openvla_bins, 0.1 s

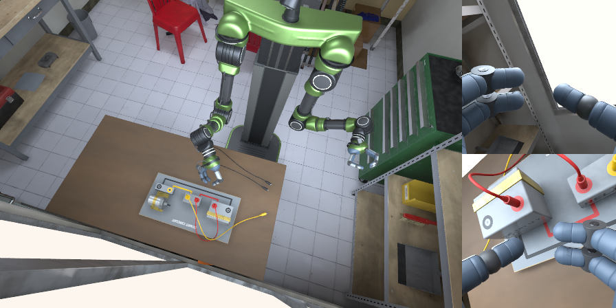R -98 144 1106, -7 91 42, -77 -31 55, 24, tips 0 -21 130, 12 20 131, -12 20 130. L 632 67 1070, 11 85 -52, -90 30 31, 24, tips 0 21 130, 12 -20 131, -12 -20 131. Base. Camera 2095, 4 -42 -91

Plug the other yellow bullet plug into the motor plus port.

127 128 128 128 128 128 49 128 128 128 128 128 128 128 128 128 127 127 128 128 128 128 48 128 128 128 128 128 128 128 128 128 128 131 129
